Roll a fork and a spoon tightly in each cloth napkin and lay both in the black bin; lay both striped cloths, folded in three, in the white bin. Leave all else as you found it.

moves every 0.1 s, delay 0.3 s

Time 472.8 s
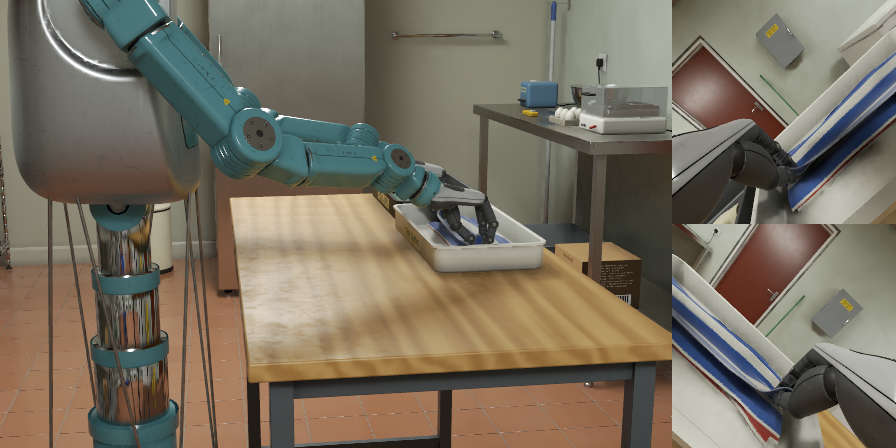C512 R569599671536593507592464513000t515543622i519556626m504554624e469547627 L561599742536593502407536492000t513457624i522447626m504445625e453549761

Rt500497500i501503500 L501499500t500505500
R501499500 L501499500i500499500
R501499500 L500499500
L500499500
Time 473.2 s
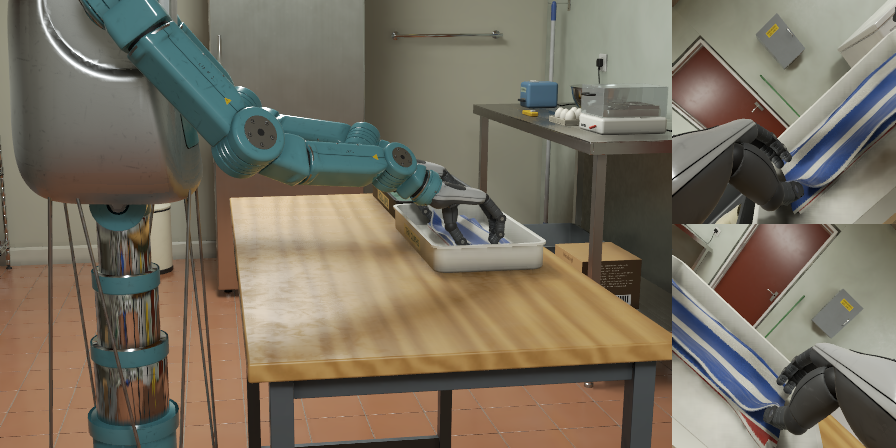C512 R570598671535593507592464513036t515521624i521573625m504572625e470547627 L561598742536593502407536492036t515479624i521428625m504428625e453548761

R500499500 L501499500
R501498500 L501498500
R500495500 L500495500
R499492500 L499492500
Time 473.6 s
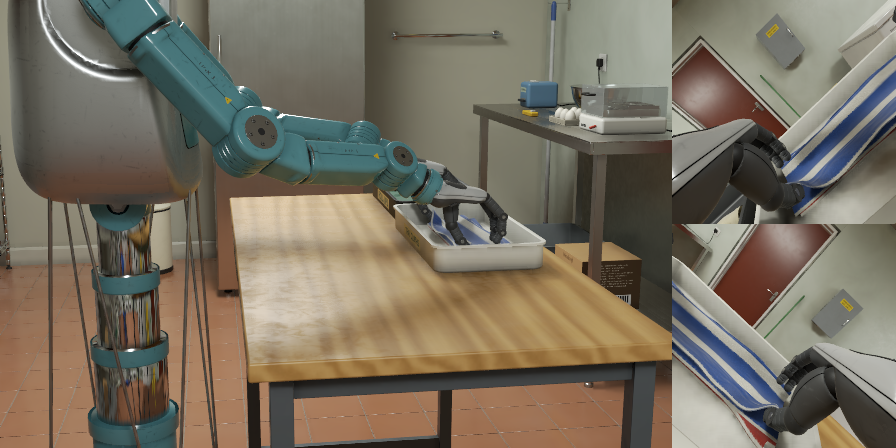C512 R570598672535593507592464513036t515521624i522572625m504572625e470547627 L561598742536593502407536492036t515479624i521428625m504428625e453548761

R498490500 L498490500
R498489500 L498489500
R498490499 L499490500
R499491500 L499491500
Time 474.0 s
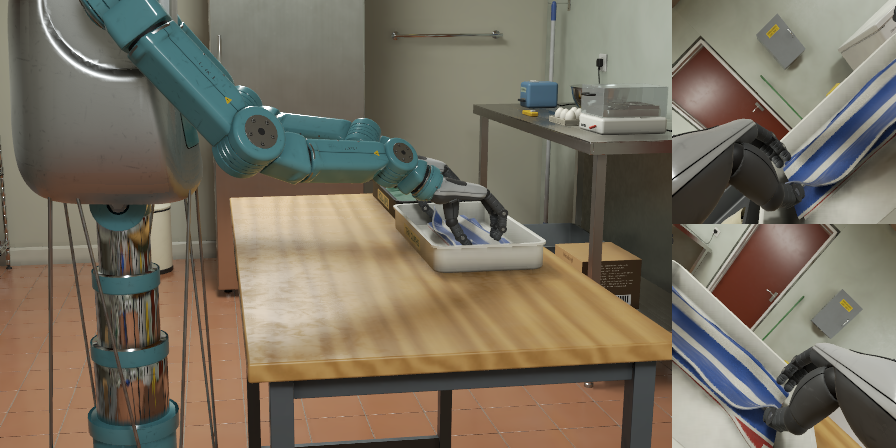C512 R570595672536593507592464513036t515521624i522572625m504572625e470547626 L561595742536593502407536492036t515479624i521428625m504428625e453548763

R500493500 L499493500
R500495500 L499495500
hold
R500499500
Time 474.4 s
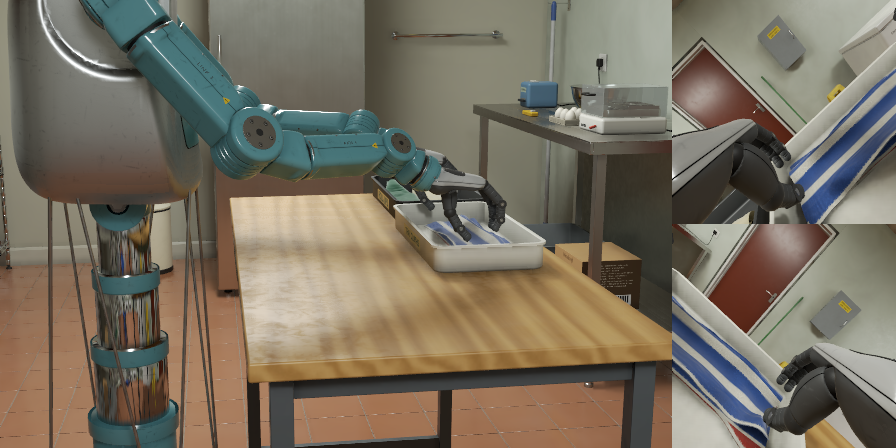C512 R569591672535593507592464513036t515521624i522572625m504572625e469547624 L560591742536593502407536492036t515479624i521428625m504428625e452548764

hold
hold
R494485498t500495500i500506500m500505500 L495484500500499500500t500506500i500494500m500494500
R488470496t500489500i500511500m500511500 L488469501500497500500t500512500i500488500m500488500
R480463493499501501500t500489500i500511500m500511500 L479463502500496501500
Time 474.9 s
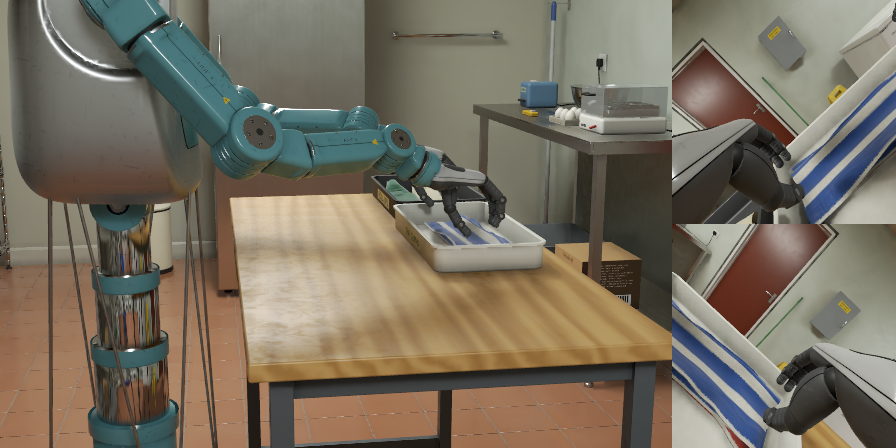C512 R569590671535593507592464513036t515521624i522572625m504572625e469547624 L560590742536593502407536492036t515479624i521428625m504428625e452548764

R475465492 L473466502500495501500
R469469491 L468468502500495501500e483506513
R465473489 L463472501501495501500e481506513
R461477488500501501500 L459477502501495501500
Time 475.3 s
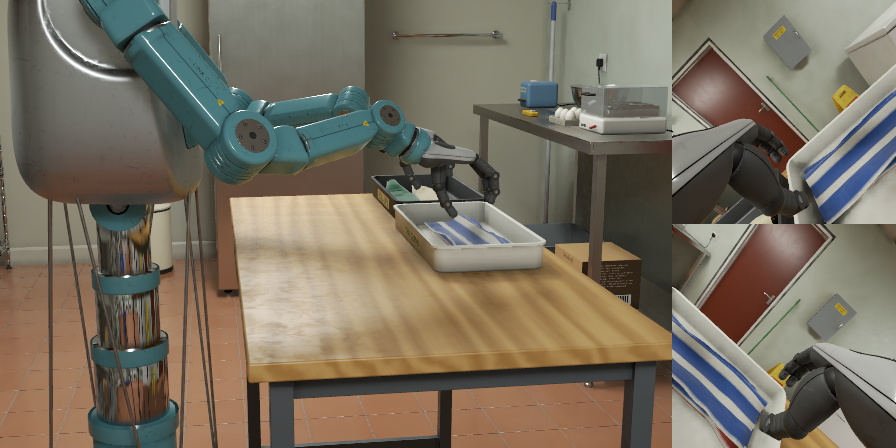C512 R561576669535593506593464513058t515511624i522584625m504584625e466548616 L552576743535593504408536487058t515490624i521417625m504416625e447550769

R460481488e483504478 L458481502500495501500
R460485489e483504479 L459485502500496501500
R461488489499501501500e482503481 L460488502500496501500
R464491490e482503484 L462491502500496501500
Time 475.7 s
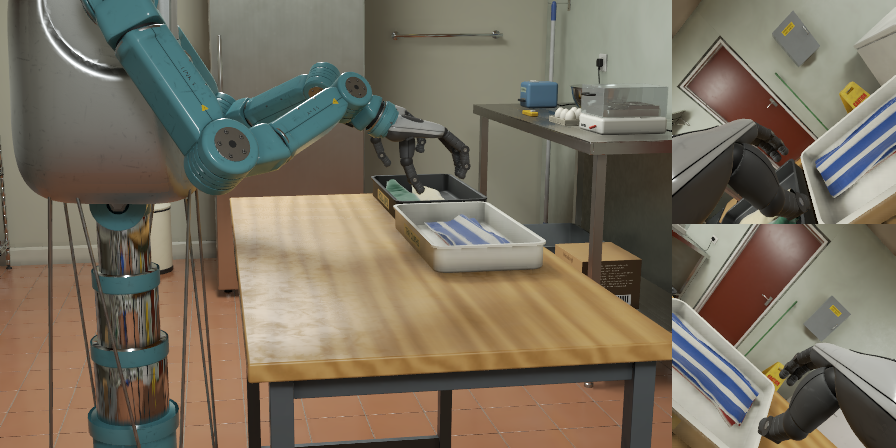C512 R546566664535594506593465512059t515510624i522584625m504584625e459550606 L536566744534594507408535480059t515491624i521416625m504416625e438553774

R467493491 L465493502501496501500
R472496492 L471496501501497501500
R478497493 L477497500500497500500
R485498495 L484498501500498500500
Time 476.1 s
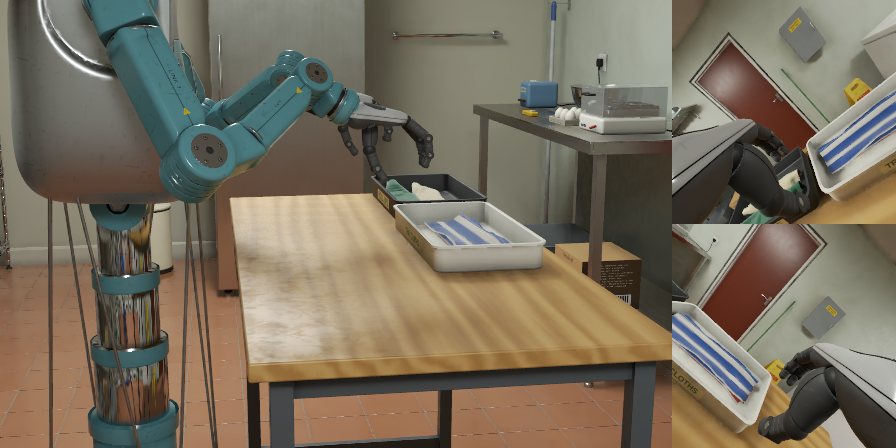C512 R530562660534594505593465512059t515510624i522584625m504584625e451552599 L520561745533594509409534475059t515491624i521416625m504416625e429556776

R490499498 L489499501
R495499499
L499500500
hold
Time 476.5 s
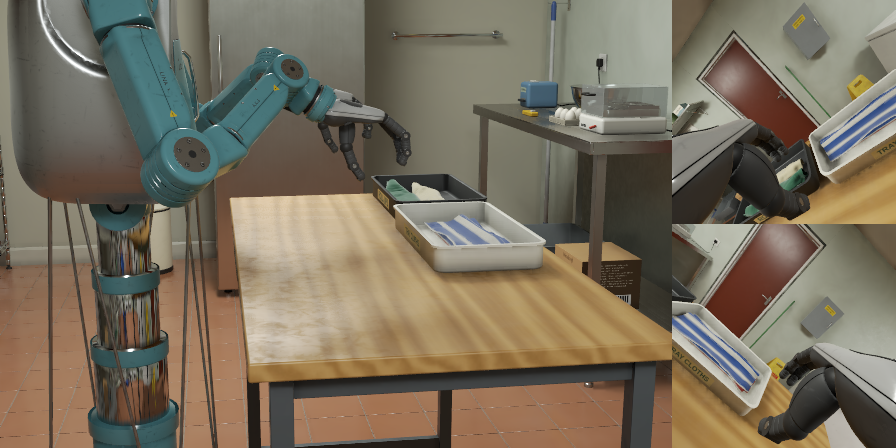C512 R523561658534594505593466512059t515510624i522584625m504584625e447552596 L512560745533594510410535473059t515491624i521416625m504416625e424557777

R501501500500501500500
hold
R500500500
hold
hold
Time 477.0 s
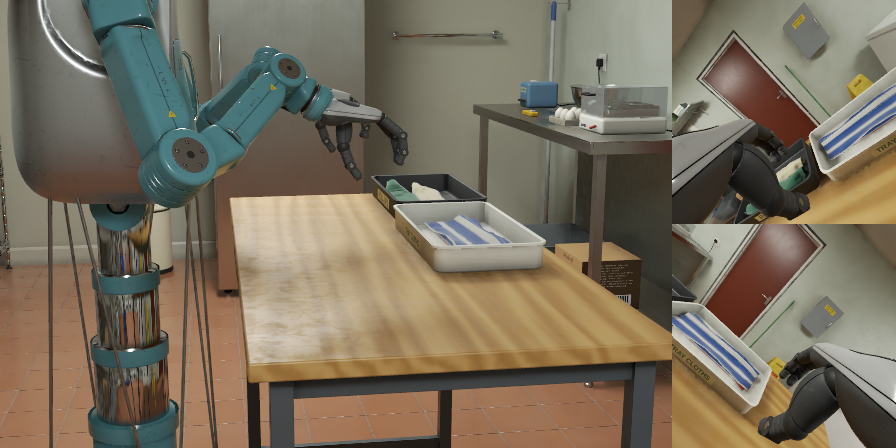C512 R522561658534594504593466511059t515510624i522584625m504584625e446552596 L512560745533594510410534473059t515491624i521416625m504416625e424557777

hold
hold
hold
hold
